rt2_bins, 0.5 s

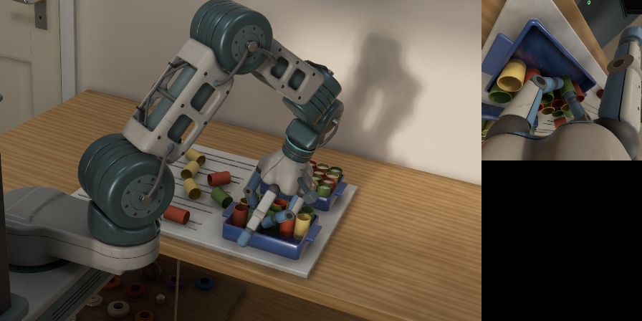R 410 -281 55, -2 30 -95, 1 95 30, 2, tips 0 -9 158, 119 0 143, 0 12 157, -115 0 145. Base. Camera -736 -620 764, 85 29 -44, 37 -93 9

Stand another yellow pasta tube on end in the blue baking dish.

0 128 128 129 135 128 128 241 128 125 128 132 128 124 128 128 128 123 128 124 128 128 128
